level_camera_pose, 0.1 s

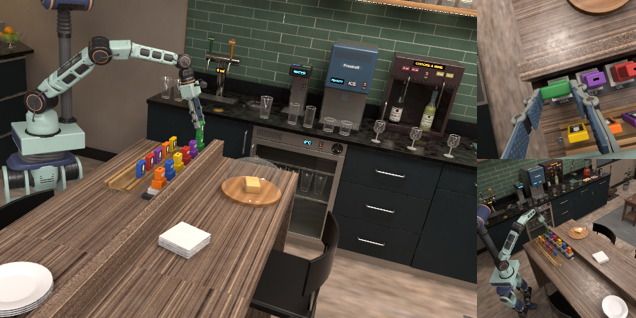R -103 657 1958, 35 93 -9, -28 1 -96, 49. Base. Camera 842, 5 39 92, 99 -12 0
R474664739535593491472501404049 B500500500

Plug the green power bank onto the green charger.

R475668739534594491472501404040
